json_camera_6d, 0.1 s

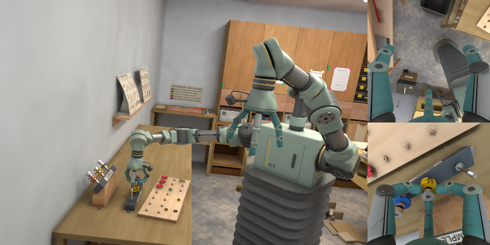R -243 310 1421, -11 97 22, -90 0 -44, 30, tips 0 -23 132, 20 11 132, -20 11 132. L 197 55 800, -10 97 22, -69 -23 69, 142, tips 0 82 147, 71 -41 147, -71 -41 147. Base. Camera 711, 10 -97 -22
{"right": {"position": [-0.243, 0.310, 1.421], "rotation": [0.428, 0.245, -0.870, -0.897, 0.002, -0.441], "gripper": 0.030, "thumb": [0.000, -0.023, 0.132], "index": [0.020, 0.011, 0.132], "middle": [-0.020, 0.011, 0.132]}, "left": {"position": [0.197, 0.055, 0.800], "rotation": [-0.715, 0.081, -0.694, -0.692, -0.225, 0.686], "gripper": 0.142, "thumb": [0.000, 0.082, 0.147], "index": [0.071, -0.041, 0.147], "middle": [-0.071, -0.041, 0.147]}, "base": [0.000, 0.000, 0.000]}

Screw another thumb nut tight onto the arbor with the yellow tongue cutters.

{"right": {"position": [-0.242, 0.310, 1.422], "rotation": [0.870, 0.196, -0.452, -0.481, 0.142, -0.865], "gripper": 0.031, "thumb": [0.000, -0.024, 0.132], "index": [0.020, 0.011, 0.133], "middle": [-0.020, 0.011, 0.132]}, "left": {"position": [0.197, 0.056, 0.800], "rotation": [-0.715, 0.081, -0.694, -0.692, -0.226, 0.686], "gripper": 0.142, "thumb": [0.000, 0.082, 0.147], "index": [0.071, -0.041, 0.147], "middle": [-0.071, -0.041, 0.147]}, "base": [0.000, 0.000, 0.000]}
